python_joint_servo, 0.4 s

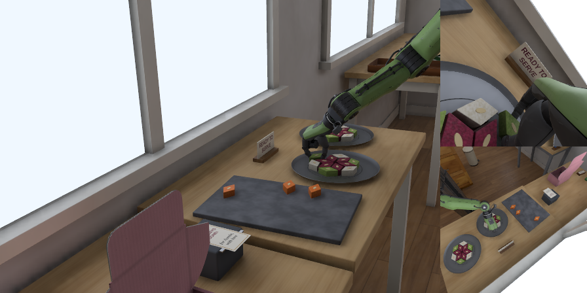R joints -10 40 80 -71 70, 317 -551 26, -25 -10 -96, 38 -92 0, 16, tips 15 25 125, 15 68 126, 7 44 67, -10 42 59. Torso joints 861. Base. Camera 1461 480 622, -55 -76 -34, -80 60 -5
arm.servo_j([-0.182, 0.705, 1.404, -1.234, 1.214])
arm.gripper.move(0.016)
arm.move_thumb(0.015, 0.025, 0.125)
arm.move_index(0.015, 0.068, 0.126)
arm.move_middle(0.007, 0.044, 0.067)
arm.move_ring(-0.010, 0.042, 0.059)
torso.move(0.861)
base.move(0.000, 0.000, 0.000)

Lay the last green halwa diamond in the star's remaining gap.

arm.servo_j([-0.116, 0.683, 1.349, -1.295, 1.114])
arm.gripper.move(0.020)
arm.move_thumb(0.015, 0.022, 0.125)
arm.move_index(0.015, 0.071, 0.126)
arm.move_middle(0.007, 0.044, 0.068)
arm.move_ring(-0.010, 0.042, 0.058)
